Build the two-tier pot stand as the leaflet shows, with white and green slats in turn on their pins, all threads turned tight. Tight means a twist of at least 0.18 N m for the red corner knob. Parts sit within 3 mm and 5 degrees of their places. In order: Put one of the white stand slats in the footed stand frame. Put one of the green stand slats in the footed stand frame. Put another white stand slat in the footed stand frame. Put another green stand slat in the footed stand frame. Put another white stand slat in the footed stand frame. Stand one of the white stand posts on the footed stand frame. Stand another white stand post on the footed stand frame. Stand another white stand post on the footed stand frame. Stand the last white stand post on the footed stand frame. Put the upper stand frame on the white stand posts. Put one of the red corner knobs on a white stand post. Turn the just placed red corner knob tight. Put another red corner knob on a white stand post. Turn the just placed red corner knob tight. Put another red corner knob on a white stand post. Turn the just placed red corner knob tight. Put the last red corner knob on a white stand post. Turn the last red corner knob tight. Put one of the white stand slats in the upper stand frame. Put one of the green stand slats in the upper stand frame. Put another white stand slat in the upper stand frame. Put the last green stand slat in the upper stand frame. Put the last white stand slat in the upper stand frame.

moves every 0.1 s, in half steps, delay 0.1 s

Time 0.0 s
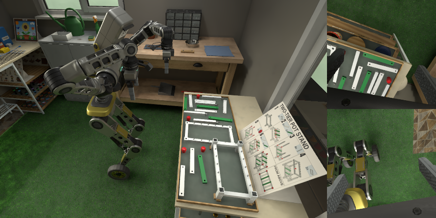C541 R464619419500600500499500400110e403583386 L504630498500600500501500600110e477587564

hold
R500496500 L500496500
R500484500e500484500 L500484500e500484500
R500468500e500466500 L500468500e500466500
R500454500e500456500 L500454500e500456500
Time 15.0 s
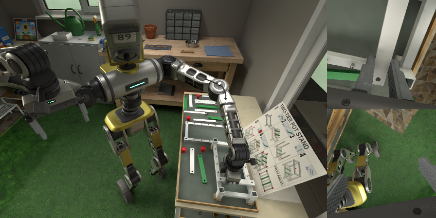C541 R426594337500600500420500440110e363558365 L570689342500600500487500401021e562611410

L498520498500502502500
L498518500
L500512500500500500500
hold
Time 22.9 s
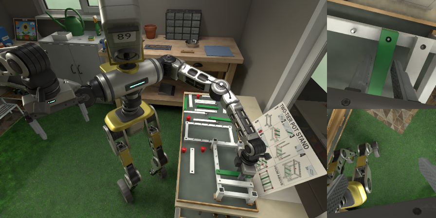C541 R426594337500600500420500440110e363558365 L590693351500600500486500401031e565614415

L494462502500504500500
L467456514500524500500
L434462528500548500500e533452550
L412474535500570500500
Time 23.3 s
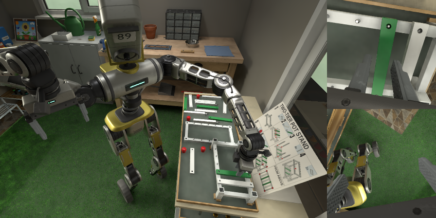C541 R427594336500600500420500440110e363558365 L585686353500600500474500403031e569610419

L402490540500584500500
L402502540502590500500
Re500502500 L406508538502590502500e507490520
L406514538502590502500e502494508
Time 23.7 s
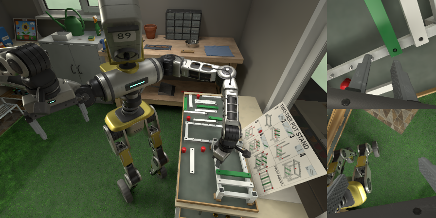C541 R426594337500600500420500440110e363557365 L564684361501600500423501437031e574604428

L406520538500590502500e500502500
L406536538500584502500e498510492
L410548536500574502500
L435552526502550500500
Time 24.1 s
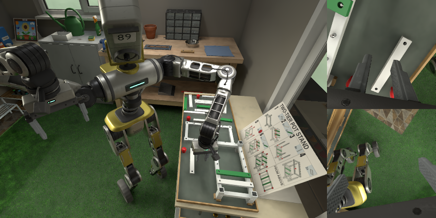C541 R427594337500600500420500440110e363558365 L544690370500600500400500496031e574603428

L467546514500524500500
L488528505
hold
L500500500500500500500
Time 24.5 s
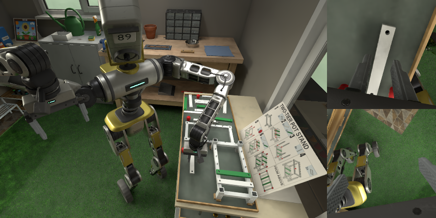C541 R427594337500600500420500440110e363558365 L537698372500600500401500514031e572608425

hold
L500504500
L500520500
L500538500
L500544500
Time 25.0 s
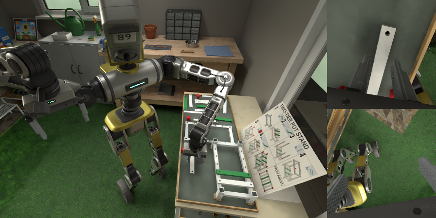C541 R426594337500600500420500440110e363558365 L537701372500600500401500514031e572609425

L500538500
L500522500
L500508500
hold
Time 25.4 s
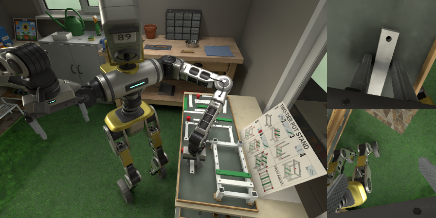C541 R426594337500600500420500440110e363558365 L537707372500600500401500514031e571614424

hold
L500500500500500500469
hold
hold
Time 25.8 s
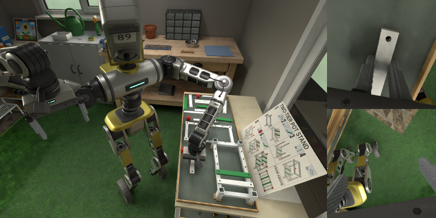C541 R426594337500600500420500440110e363558365 L537707372500600500401500514021e571614424

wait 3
L500480500
L504458500500494500500
L524434495500474500500e513462519
L546424491500452500500e516456527
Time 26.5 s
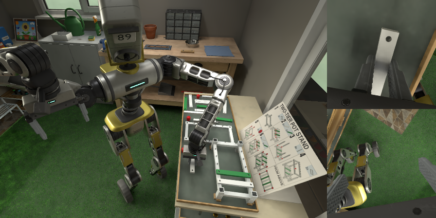C541 R426594337500600500420500440110e363558365 L538703372500600500401500512021e572612425

L571426486500432502500e516460533
L589438484500418502500e512470531
L597452484500410500500
L599466484502408500500
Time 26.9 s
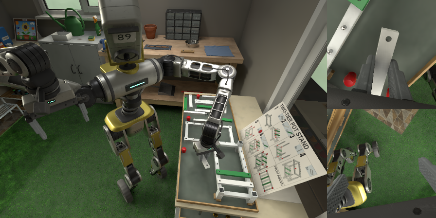C541 R426594337500600500420500440110e363558365 L552688370499600500406499465021e575603432

L603476482502408500500
L605484479500410498500e498496492
L609500479500416498500
L607516479500426498500
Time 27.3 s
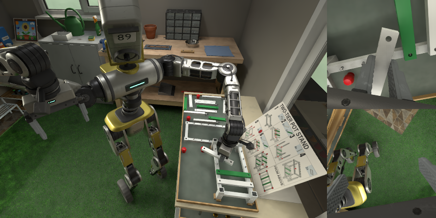C541 R427594337500600500420500440110e363558365 L574682366499600500450500413021e576602433

L575534487500452500500
L540540494500478498500
L516528497500494498500
hold
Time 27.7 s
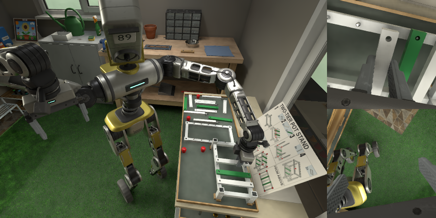C541 R427594337500600500420500440110e363558365 L591688363499600500487500401021e574608428

hold
L498500500500500500500
hold
hold
L500508502500500498500
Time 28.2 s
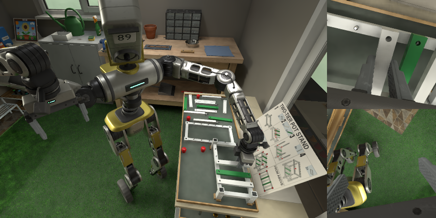C541 R426594337500600500420500440110e363558365 L591689362500600500487500401021e573609428

L500516502500500496500
L500520502
L500518500
L500512500
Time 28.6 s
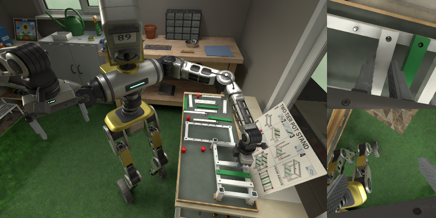C541 R426594337500600500420500440110e363558365 L591692363501600500487500401021e573610428

hold
hold
L500502500500500498510
hold
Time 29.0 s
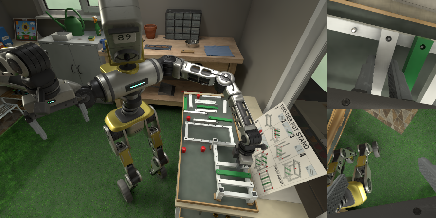C541 R426594337500600500420500440110e363558365 L591693363501600500487500401021e573611427

hold
hold
hold
hold
L500480502
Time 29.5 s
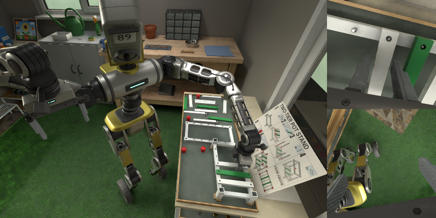C541 R426594337500600500420500440110e363558365 L591693363502600500487500401031e573611427

L499460510
Re500500500 L499448542e521460549
Re500500500 L497454578e527456582
L497468608500502502500e527468611
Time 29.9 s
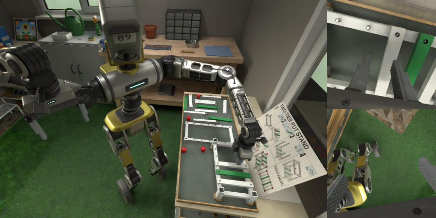C541 R426594336500600500420500440110e363558365 L591685369502600500487500401031e576606433

L498484626e518478627
L496496632
L496502632
L496506632502502502500
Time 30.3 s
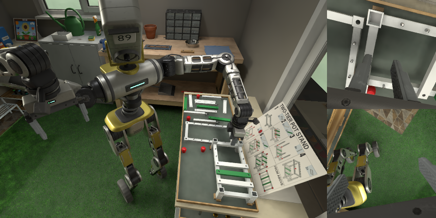C541 R427594337500600500420500440110e363558365 L590682395502600499486500401031e580601459

L496508634
L496512634
L496514632
L496516630500502502500
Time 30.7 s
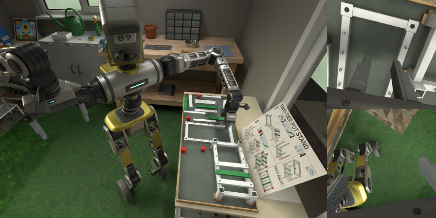C541 R426594337500600500420500440110e363558365 L590684424501600500486500401031e574604487

L496516630
L498518630
L498520628e415516581
L496524628502502502500e414518569
